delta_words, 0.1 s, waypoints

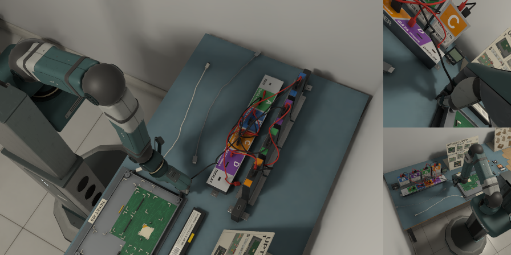R -132 1398 465, 3 99 -10, 88 -7 -48, 0, tips 16 36 125, 17 54 126, 6 44 63. Base. Camera 1431, -7 89 45, 100 7 0

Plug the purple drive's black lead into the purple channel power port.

R right 9 up 4 away 16 tipaway 0 open 1t501515495i502487495m500500500 B500500500
